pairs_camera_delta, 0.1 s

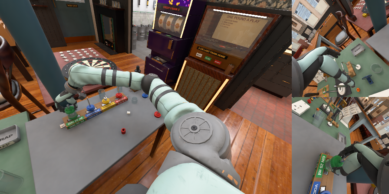R -364 58 515, -10 73 68, -96 12 -27, 33, tips 12 16 104, 18 62 105, 3 62 105. L -504 114 139, -11 74 66, 79 47 -40, 81, tips 13 10 103, 18 -89 104, 3 -90 105. Base. Head -52 37. Camera 516, 11 -74 -67

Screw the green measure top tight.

R: position x=+0 y=+0 z=+0 rotation rx=-2.5 ry=+16.6 rz=+15.6 grip=-15 thumb thumb_x=+2 thumb_y=+19 thumb_z=-5 index index_x=-1 index_y=-13 index_z=-3 middle middle_x=+1 middle_y=-7 middle_z=-2 | L: position x=+0 y=+0 z=+0 | base forward=+0 left=+0 turn_left=+0.0
